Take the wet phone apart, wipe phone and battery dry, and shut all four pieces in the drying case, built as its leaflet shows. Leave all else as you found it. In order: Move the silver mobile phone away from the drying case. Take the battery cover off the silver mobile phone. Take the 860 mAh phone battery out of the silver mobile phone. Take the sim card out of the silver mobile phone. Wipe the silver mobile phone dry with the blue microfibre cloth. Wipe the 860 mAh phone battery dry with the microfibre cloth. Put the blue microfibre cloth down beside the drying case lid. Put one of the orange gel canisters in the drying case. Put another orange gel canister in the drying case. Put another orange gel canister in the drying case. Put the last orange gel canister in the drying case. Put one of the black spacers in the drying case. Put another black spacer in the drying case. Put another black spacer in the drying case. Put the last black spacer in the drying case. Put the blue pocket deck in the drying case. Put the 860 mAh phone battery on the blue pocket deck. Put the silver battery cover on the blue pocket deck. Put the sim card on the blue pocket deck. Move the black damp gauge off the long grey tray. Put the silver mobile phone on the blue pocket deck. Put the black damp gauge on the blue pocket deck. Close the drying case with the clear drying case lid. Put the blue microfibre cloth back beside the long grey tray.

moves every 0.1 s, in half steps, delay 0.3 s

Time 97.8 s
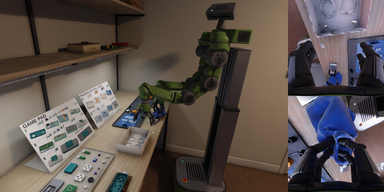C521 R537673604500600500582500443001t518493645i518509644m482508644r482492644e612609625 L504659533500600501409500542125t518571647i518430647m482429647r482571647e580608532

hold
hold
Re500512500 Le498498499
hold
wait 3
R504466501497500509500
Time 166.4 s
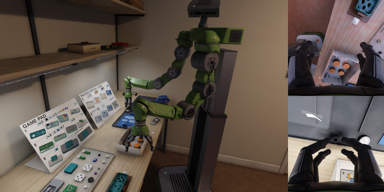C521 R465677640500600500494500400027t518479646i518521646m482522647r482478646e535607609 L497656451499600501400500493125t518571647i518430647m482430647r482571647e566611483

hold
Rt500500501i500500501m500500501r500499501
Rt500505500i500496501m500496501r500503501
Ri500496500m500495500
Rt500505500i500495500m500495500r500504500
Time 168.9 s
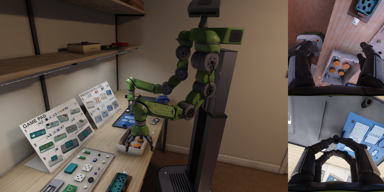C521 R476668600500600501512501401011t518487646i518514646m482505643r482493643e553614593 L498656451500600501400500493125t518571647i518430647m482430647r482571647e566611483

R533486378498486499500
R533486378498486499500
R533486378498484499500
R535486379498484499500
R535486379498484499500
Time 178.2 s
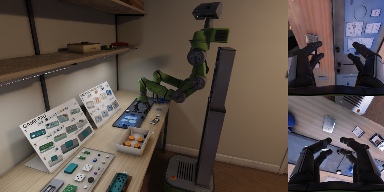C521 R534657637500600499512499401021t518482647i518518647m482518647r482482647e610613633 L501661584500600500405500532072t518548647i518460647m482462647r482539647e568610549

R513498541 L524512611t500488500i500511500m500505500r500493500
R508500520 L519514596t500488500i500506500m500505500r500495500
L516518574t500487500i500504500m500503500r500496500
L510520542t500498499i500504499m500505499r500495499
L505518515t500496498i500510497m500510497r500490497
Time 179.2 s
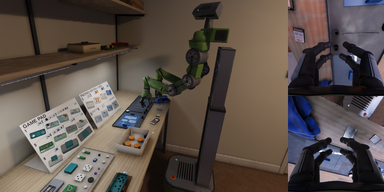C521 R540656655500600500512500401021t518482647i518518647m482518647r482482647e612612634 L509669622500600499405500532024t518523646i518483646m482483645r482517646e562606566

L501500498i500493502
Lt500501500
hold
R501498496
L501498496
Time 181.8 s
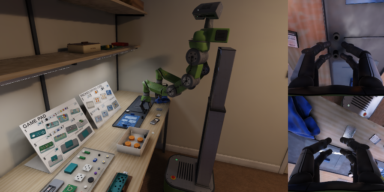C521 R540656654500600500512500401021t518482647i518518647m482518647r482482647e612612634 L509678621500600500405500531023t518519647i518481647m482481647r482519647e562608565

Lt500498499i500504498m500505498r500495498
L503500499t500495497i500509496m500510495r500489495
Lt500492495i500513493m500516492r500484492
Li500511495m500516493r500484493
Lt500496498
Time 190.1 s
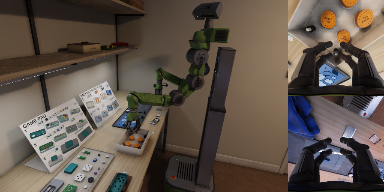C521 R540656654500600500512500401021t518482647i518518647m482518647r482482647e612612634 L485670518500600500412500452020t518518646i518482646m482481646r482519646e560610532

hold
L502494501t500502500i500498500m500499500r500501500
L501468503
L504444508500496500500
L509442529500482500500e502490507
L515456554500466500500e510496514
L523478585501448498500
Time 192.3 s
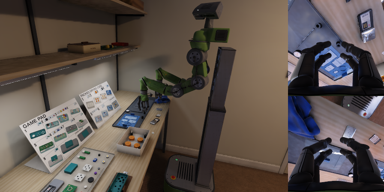C521 R540656654500600500512500401021t518482647i518518647m482518647r482482647e612612634 L504664599499600499565500424025t518521646i518480647m482480647r482520647e566601555

L512518538502474501500
L505518515
L502512501
hold
hold
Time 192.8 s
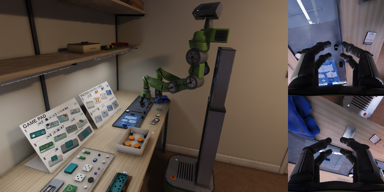C521 R540656654500600500512500401021t518482647i518518647m482518647r482482647e612613634 L508668618500600499590499457025t518521646i518480647m482480647r482520647e562599564

hold
hold
hold
hold
hold
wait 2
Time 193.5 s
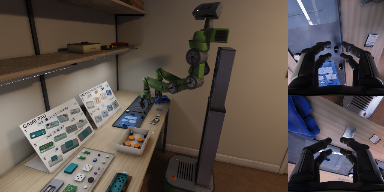C521 R540656654500600500512500401021t518482647i518518647m482518647r482482647e612613634 L508669618500600500590500457025t518521646i518480647m482480647r482520647e562600563

hold
L502518494502500501500
L502534490
L501536492
L501528496
L503522497
L503514497
L501506498
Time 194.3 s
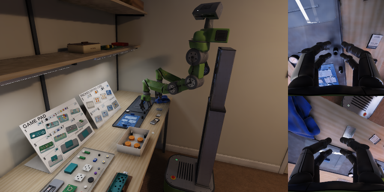C521 R540656654500600500512500401021t518482647i518518647m482518647r482482647e612613634 L508675617500600500590500457025t518521646i518480647m482480647r482520647e563602563

hold
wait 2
Lt500496500i500505500m500506500r500494500
L503496499
L503498499t500496500i500505500r500494500
Lt500496500i500505500m500505500r500495500
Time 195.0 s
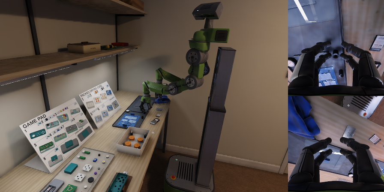C521 R540656654500600500512500401021t518482647i518518647m482518647r482482647e612613634 L508678616500600500590500457025t518521646i518480647m482480647r482520647e563602563

L501500498501500498500t500496500i500505500m500501499r500499499
Lt500496500m500501499
Lt500499499i500504498m500507497r500493497
Lt500496498i500508496m500513496r500487496
Lt500492496i500513493m500518493r500481493
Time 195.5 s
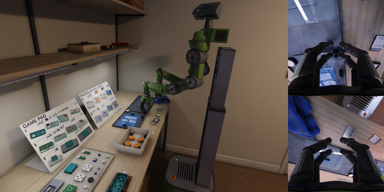C521 R540656654500600500512500401021t518482647i518518647m482518647r482482647e612613634 L508678616500600501590500457011t518514646i518487647m482484647r482515647e562602563

Li500512495m500518493
Li500507497
Lt500502501i500497502m500509497r500491497
L501494496t500504501i500494502m500506498r500494498
L498472487t500504501
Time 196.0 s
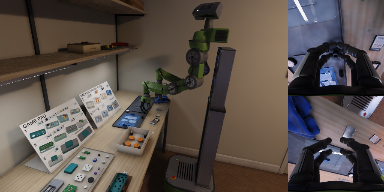C521 R540656654500600500512500401021t518482647i518518647m482518647r482482647e612613634 L508678616500600501590500457000t518509644i518496643m482486647r482513647e562602563

L493452468500502500500t500501500i500499500m500509497r500491497
L483454428500510500500t500495498i500507497m500515494r500485494
L473470392500518500500t500492497i500511495m500518492r500482492
L469480374500520500500i500509496r500482492
L468482371498518499500t500499499i500502499m500514494r500486494
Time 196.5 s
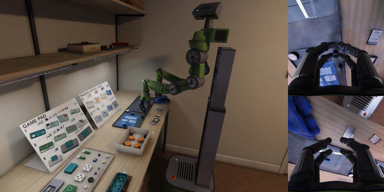C521 R540656654500600500512500401021t518482647i518518647m482518647r482482647e612613634 L506670609500600501589500454002t518511645i518493644m482486647r482514647e564602558

L468484371498518499500t500504502i500494503m500506498r500494498
L465486373498518499500e506508466
Re498500499 L465484373497518501500i500495502e500510470
L467484373497518501500t500497499i500504498m500512496r500488495
L468484371497518501500t500493497i500511495m500518493r500482492
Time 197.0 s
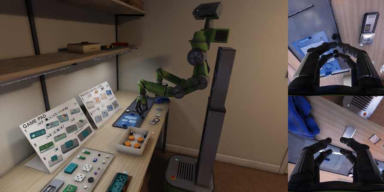C521 R540656654500600500512500401021t518482647i518518647m482518647r482482647e611613634 L497666576500600502580501440003t518511645i518493644m482485647r482514647e568603546

L468484371498518499500m500518492
L467484373498518499500
L467484373497518501500t500502501i500497501m500508497r500491497
L468484371497518501500t500504501i500494502m500505498r500494498
L467482373497516501500
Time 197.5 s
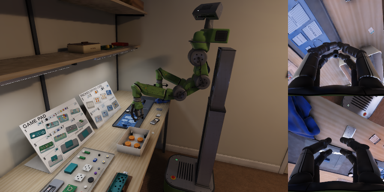C521 R540656654500600500512500401021t518482647i518518647m482518647r482482647e612613634 L488661543501600502569501428000t518509644i518496643m482486646r482514647e565603539

L467482373497516501500t500501500i500499501m500509497r500491497
L470484372498518499500t500495498i500507497m500515494r500485494
L468482371498520499500t500492497i500511495m500519492r500482492
L469486378497518501500
L475506404497514501500t500498499i500502499m500514494r500486494
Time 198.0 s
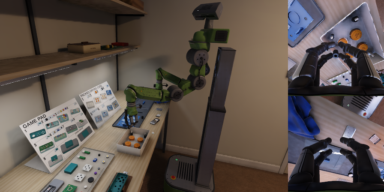C521 R540656654500600500512500401021t518482647i518518647m482518647r482482647e612613634 L479658510501600502557501418002t518511645i518493644m482486647r482514647e553600528

L484528437497508501500t500504501i500494502m500506498r500494498
L494532468
L500524489t500503501
L502510501t500498500i500503499m500512496r500488496
Lt500493497i500511495m500518492r500482492
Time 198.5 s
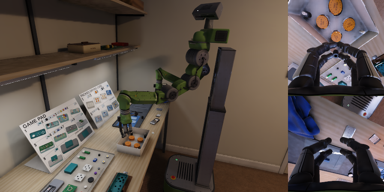C521 R539656654500600500512500401021t518482647i518518647m482518647r482482647e612613634 L474661488501600501548500412003t518511644i518493644m482485647r482514647e544597518

Lt500493497
L502500501i500507497
Lt500502501i500497502m500508497r500491497
Lt500504502i500494503m500506498r500494498
hold
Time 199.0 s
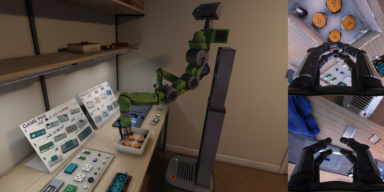C521 R540656654500600500512500401021t518482647i518518647m482518647r482482647e612613634 L474662488501600500548500412000t518508644i518496642m482486646r482513647e544598519

Lt500501500i500499500m500509497r500491497
Lt500495498i500507497m500515494r500485494
Lt500492497i500511495m500518493r500482492
Li500509496
Lt500499500i500502499m500514495r500486495
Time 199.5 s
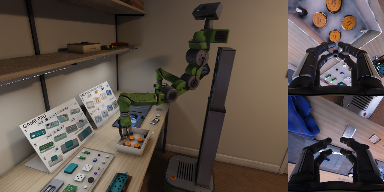C521 R540656654500600500512500401021t518482647i518518647m482518647r482482647e612613634 L473663488501600500548500412002t518511645i518493644m482486646r482514647e544598519

Lt500505501i500495502m500506498r500494498
L503496503
Lt500503501
Lt500497499i500503498m500512495r500488495
L501498503t500492497i500510495m500518492r500482492
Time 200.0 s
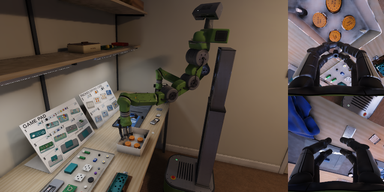C521 R539656654500600500512500401021t518482647i518518647m482518647r482482647e612613634 L474663488501600500548500412003t518512645i518493644m482485647r482514647e544598519

hold
Li500507497
Lt500503501i500496502m500507498r500492497
L502504494t500504502i500494503m500506499r500494498
L502514482
L503522474t500498499i500502499m500512495r500488495
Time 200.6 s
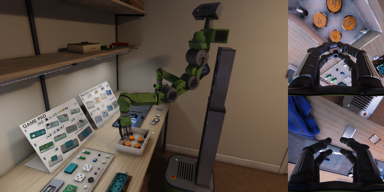C521 R540656654500600500512500401021t518482647i518518647m482518647r482482647e612613634 L473662489501600500548500412000t518508644i518496642m482486646r482514647e544598519

L501526473499500502500t500493497i500510496m500519492r500482493
L502524482i500511495r500482492
L503516492
L503508499t500502501i500497501m500509497r500492497
L502504501t500504502i500494502m500506498r500494498
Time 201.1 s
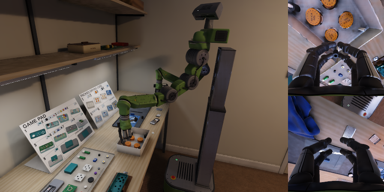C521 R540656654500600500512500401021t518482647i518518647m482518647r482482647e612613634 L473668483500600500548500412000t518508644i518496643m482486647r482513647e543598516

hold
Lt500501500i500499501m500509497r500491497
Lt500495498i500507497m500515494r500485494
Lt500492496i500511495m500518492r500482492
Lt500494497m500518492
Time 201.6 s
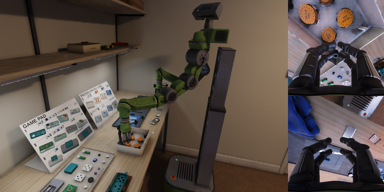C521 R540656654500600500512500401021t518482647i518518647m482518647r482482647e612613634 L473670483500600500548500412005t518512645i518491645m482485647r482514647e543599516

Lt500497498i500505497m500516493r500484493
Lt500503501i500497501m500508497r500493497
Lt500508502i500488503m500499499r500502499
Lt500510503i500486504m500495500r500505500
Li500488503m500495500r500505500
Lm500496500r500504500
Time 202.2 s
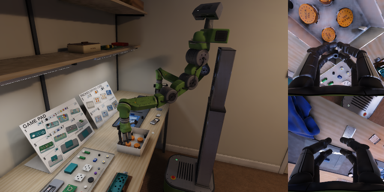C521 R540656654500600500512500401021t518482647i518518647m482518647r482482647e612613634 L473670483500600500548500412002t518511644i518493643m482485647r482514646e543599516

Lm500499500
Lm500499500r500503501
Lr500503501
hold
Lr500503501
L504484508t500502500i500498500m500497500r500505501
L507458517m500497501r500506501
L513452545500490500500t500501500m500498500r500502500
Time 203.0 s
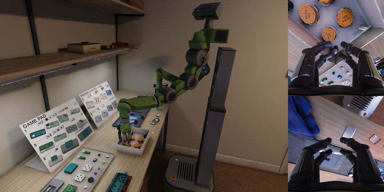C521 R540656654500600500512500401021t518482647i518518647m482518647r482482647e612613634 L473670483500600500548500412022t518519647i518481646m482482646r482518646e543599516

L522466580500474500500r500499500e534514540
L529486608500462500500e543522552
L531496622502458501500e547522553
L533502627503458499500
L533504627503458499500m500501500
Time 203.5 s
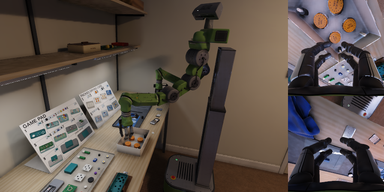C521 R540656654500600500512500401021t518482647i518518647m482518647r482482647e612612634 L476662495499600499558500419025t518520647i518480646m482479646r482522647e550601524

L532502624503458499500
L534502625503458499500
L533502627503460499500
L533502627501460498500
L533502627501458498500
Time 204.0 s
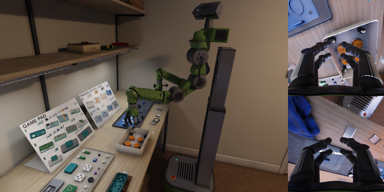C521 R540656654500600500512500401021t518482647i518518647m482518647r482482647e612612634 L484662527499600500584501446025t518520647i518480646m482480646r482521647e562604536

L534502625503458499500
L533502627504458501500
L533502627502460501500
L534502625503460499500
L532500624503458499500e490492535
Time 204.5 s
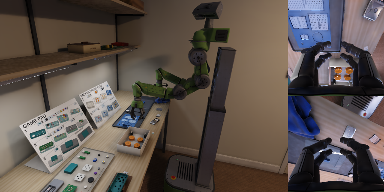C521 R540656654500600500512500401021t518482647i518518647m482518647r482482647e612612634 L492663559500600499598500481025t518520647i518480646m482480646r482521647e568602543

L530508611503462499500e488498534
L523520583502472501500
L514528550502484501500
L507526522
L505518504
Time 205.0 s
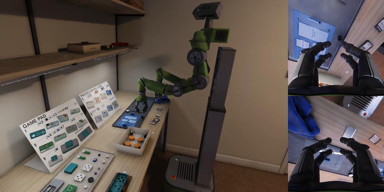C521 R540656654500600500512500401021t518482647i518518647m482518647r482482647e612612634 L499664590500600499599500515025t518520647i518480646m482480646r482521647e566600551

L503508499
hold
hold
hold
hold
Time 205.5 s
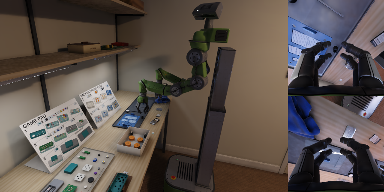C521 R540656654500600500512500401021t518482647i518518647m482518647r482482647e612612634 L501669594500600499598500520025t518520647i518480646m482480646r482521647e565601552

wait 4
L501498498
hold
L501500498
hold
hold
L501514496501498498500
L502530494
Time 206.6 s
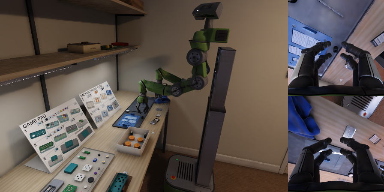C521 R540656654500600500512500401021t518482647i518518647m482518647r482482647e612612634 L500669594500600500598500520025t518520647i518480646m482480646r482521647e565601552

L502534494
L501530496
L501520496
L503512499
hold
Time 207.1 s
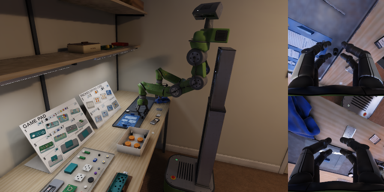C521 R540656654500600500512500401021t518482647i518518647m482518647r482482647e612612634 L500676593501600500598499521025t518520647i518480646m482480646r482521647e565603552

L503502499
hold
hold
Lt500497500i500502500m500502500r500497500
L502496501t500495500i500504500m500504500r500494500
Lt500495500m500504500
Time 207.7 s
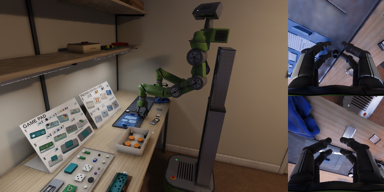C521 R540656654500600500512500401021t518482647i518518647m482518647r482482647e612612634 L500678593501600500598499521025t518520647i518480646m482480646r482521647e565603552

L503500499t500495500i500504500m500504500r500494500
Lt500495500i500504500m500504500r500495500
L501500498i500504500m500504500
Lt500499500i500501500m500501500r500498499
Lt500497498i500504498m500506498r500492497
Lt501500500i500502500m500504500r500497499
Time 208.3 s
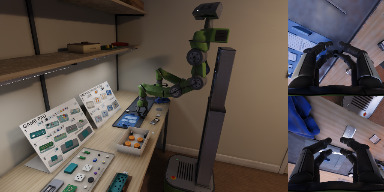C521 R540656654500600500512500401021t518482647i518518647m482518647r482482647e612612634 L501678593501600500598500521011t518512647i518485646m482484647r482514647e565603552

Lt500501500m500505499r500497499
Lt500501501m500506499r500497499
Lm500506499r500496499
Lm500507499r500495499
Lr500494498
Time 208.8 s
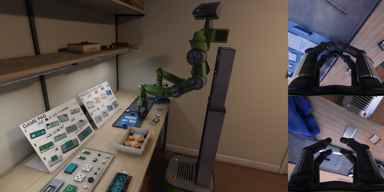C521 R540656654500600500512500401021t518482647i518518647m482518647r482482647e612612634 L500678593500600500598500521008t518512646i518488646m482485647r482515647e565603552

Lm500507498r500493498
Lm500507498r500492498
Lm500508497
Lr500491497
Lm500509497
L501496498r500490496
L501470492m500509496
L497444478m500510496r500489496
L488442440502496501500r500489496
L482456402500490500500m500511496r500488495
L478468379500488500500
